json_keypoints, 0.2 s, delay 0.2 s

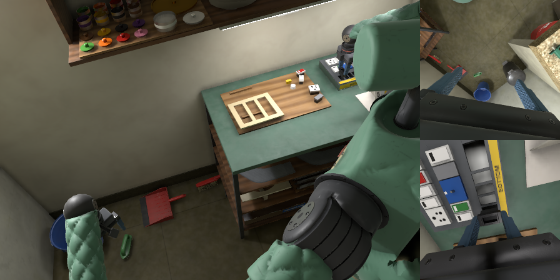R 493 -875 919, 1 0 -100, -82 57 -1, 45. L 648 499 1094, 0 0 -100, 0 100 0, 110. Base. Camera 16 539 2076, 49 -43 -76, -76 -64 -12
{"right": {"points": [491.7, -874.6, 1038.8, 519.8, -893.3, 919.1, 466.5, -856.5, 918.4]}, "left": {"points": [648.7, 498.9, 1214.1, 648.5, 564.0, 1094.2, 648.4, 434.0, 1094.1]}, "base": [0.0, 0.0, 0.000]}

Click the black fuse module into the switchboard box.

{"right": {"points": [494.2, -873.6, 1030.5, 516.7, -889.2, 910.4, 471.3, -857.9, 910.5]}, "left": {"points": [649.0, 498.7, 1214.2, 648.7, 563.6, 1094.2, 648.6, 433.6, 1094.3]}}
